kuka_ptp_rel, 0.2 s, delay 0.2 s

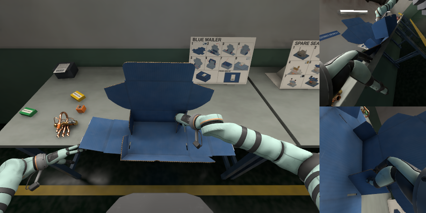R joints 36 48 -52 116 40 -55 29, 461 -95 920, 39 -1 -92, 54 82 21, 0, tips 12 31 104, 16 41 105, 4 41 105. L joints -10 41 9 82 142 -82 -74, 336 381 833, 31 -47 -83, -46 69 -56, 81, tips 13 10 103, 18 -89 104, 3 -90 105. Torso joints 316. Base. Head 0 45. Camera 101 1 1444, 67 0 -75, 0 -100 0

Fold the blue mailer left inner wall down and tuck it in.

R: PTP_REL {A1 0.79, A2 0.14, A3 0.23, A4 0.26, A5 1.06, A6 -0.76, A7 0.21}
L: PTP_REL {A1 -1.51, A2 3.92, A3 1.03, A4 9.86, A5 -4.03, A6 5.65, A7 7.67}
